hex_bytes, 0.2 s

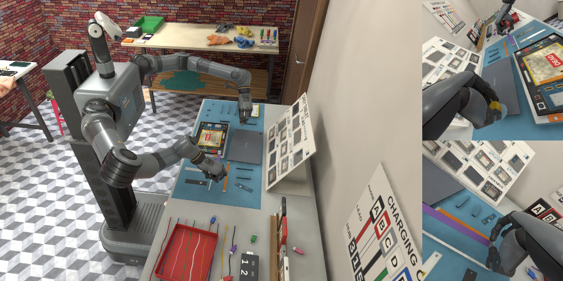R 7 903 789, 6 100 0, 97 -5 -24, 2, tips 17 33 108, 25 58 109, 6 44 64, -13 42 57. L 152 870 1179, -3 100 -3, -18 2 98, 14, tips 17 -29 124, 25 -60 125, 6 -59 125, -14 -43 56. Base. Camera 950, -1 65 76, 100 1 0

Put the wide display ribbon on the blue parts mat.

63886E87A800800800FFF800800800800800800800800800800800800800800800800800800FFF800800800800800800800800800800800800800800800
